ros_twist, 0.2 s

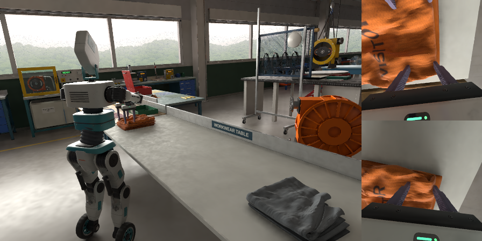R 548 53 873, 3 5 -100, -83 56 0, 78. L 649 202 873, 3 5 -100, -83 56 0, 80. Base. Camera -1231 -1233 1417, 89 38 -25, 38 -92 -5

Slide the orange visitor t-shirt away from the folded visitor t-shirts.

right_twist: {linear: {x: 0.000, y: 0.000, z: -0.004}, angular: {x: -0.02, y: 0.01, z: 0.02}}
right_gripper: {position: 0.078}
left_twist: {linear: {x: 0.000, y: -0.004, z: -0.005}, angular: {x: 0.00, y: 0.00, z: 0.00}}
left_gripper: {position: 0.080}
cmd_vel: {linear: {x: 0.000, y: 0.000}, angular: {z: 0.00}}
